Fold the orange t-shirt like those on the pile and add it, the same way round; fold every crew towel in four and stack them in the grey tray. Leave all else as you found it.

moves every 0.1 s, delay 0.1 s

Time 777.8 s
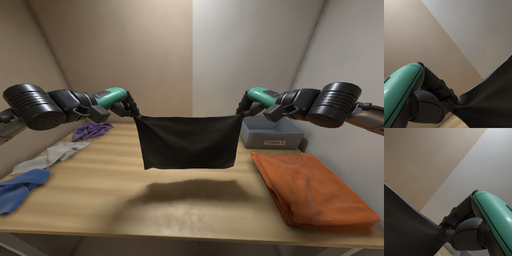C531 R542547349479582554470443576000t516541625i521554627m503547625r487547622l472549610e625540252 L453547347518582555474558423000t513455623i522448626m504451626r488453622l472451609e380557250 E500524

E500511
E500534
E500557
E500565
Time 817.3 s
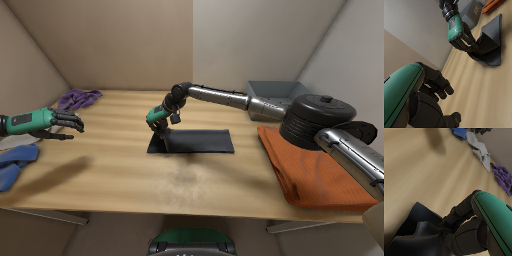C547 R466603339498600505400498500000t515537624i522552626m504553628r487547622l472550609e565547298 L398586322528589535419542459030t515476624i521431625m504431625r487430622l472428609e373526220 E500540

R518487500500500504500
R518487501500499504500
R519489501499499504500
R519490501499499504500
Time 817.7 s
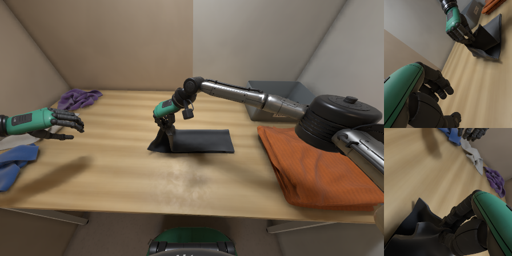C547 R474597339492599506400492499000t515537624i522552626m504553628r487547622l472550609e574547297 L398586322528589535419542459030t515476624i521431625m504431625r487430622l472428609e373526220 E500540

R520491500500499504500e520498494
R519492500500499504500
R517493500499499503500
R514495500499499502500
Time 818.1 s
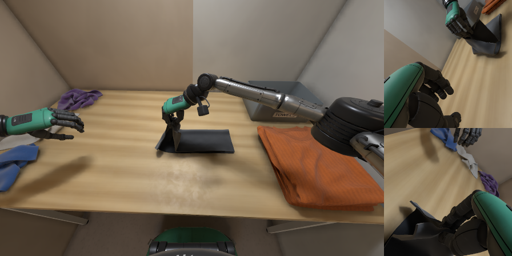C547 R482593340486599505401486497000t515537624i522552626m504553628r487547622l472550609e582547294 L398586322528589535419542459030t515476624i521431625m504431625r487430622l472428609e373526220 E500540

R511496500500499502500
R508498500
R505499500500500501500
hold
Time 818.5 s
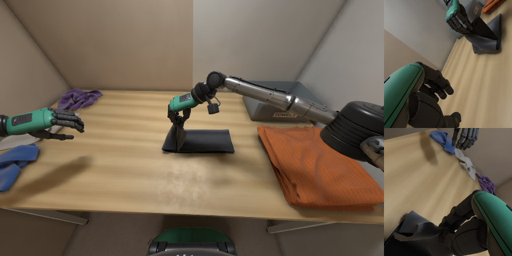C547 R486591340483598505402483496000t515537624i522552626m504553628r487547622l472550609e586548292 L398586322528589535419542459030t515476624i521431625m504431625r487430622l472428609e373526220 E500540

R501499500
hold
hold
hold
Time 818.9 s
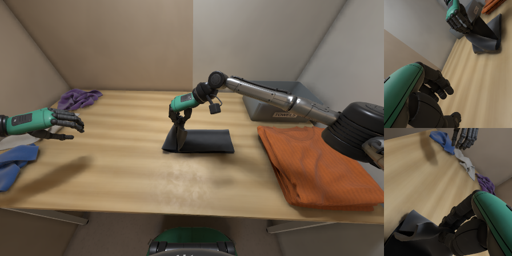C547 R487591340483598505402483496000t515537624i522552626m504553628r487547622l472550609e587548292 L398586322528589535419542459030t515476624i521431625m504431625r487430622l472428609e373526220 E500540

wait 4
R501499500
R503499500
R506498500500500501500
R509498500500500502500
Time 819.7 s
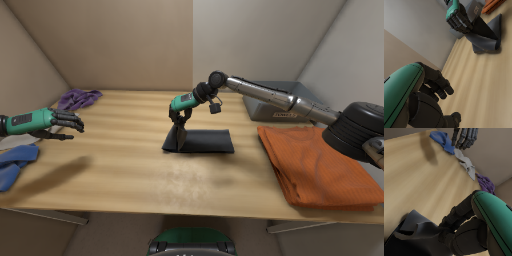C547 R487591340483598505402483496000t515537624i522552626m504553628r487547622l472550609e587548292 L398586322528589535419542459030t515476624i521431625m504431625r487430622l472428609e373526220 E500540

R512498500500500502500
R515498501500500502500
R517498501499500503500
R520498501499500503500
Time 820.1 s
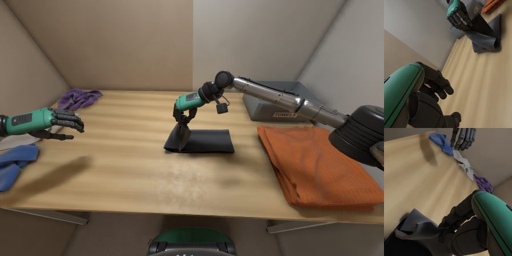C547 R492590340480598505402480496000t515537624i522552626m504553628r487547622l472550609e591549290 L398586322528589535419542459030t515476624i521431625m504431625r487430622l472428609e373526220 E500540

R522499501500500504500
R523500501500500504500
R522501501500500503500e514501490
R522502501500499503500e513500491
